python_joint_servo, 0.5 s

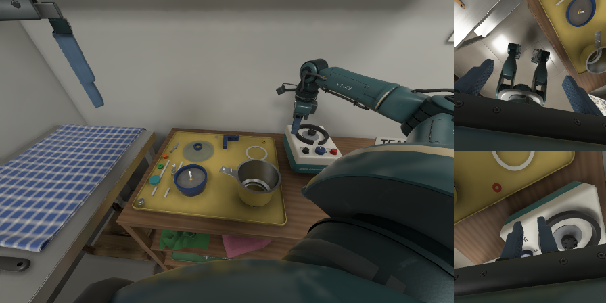R joints 57 86 -54 85 -92 93 143, 388 -567 947, 1 0 -100, 58 -81 0, 24. L joints 141 18 -100 91 138 -97 71, 351 33 1225, 0 0 -100, 0 -100 0, 110. Torso joints 374. Base. Head -35 42. Camera 98 -48 1309, 61 -43 -67, -57 -82 0
right.servo_j([0.999, 1.503, -0.941, 1.484, -1.613, 1.620, 2.488])
right.gripper.move(0.024)
left.servo_j([2.464, 0.322, -1.748, 1.580, 2.414, -1.696, 1.237])
left.gripper.move(0.110)
torso.move(0.374)
base.move(0.000, 0.000, 0.000)
head.move(-0.609, 0.733)

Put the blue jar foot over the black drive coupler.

right.servo_j([1.027, 1.305, -0.927, 1.731, -1.689, 1.706, 2.268])
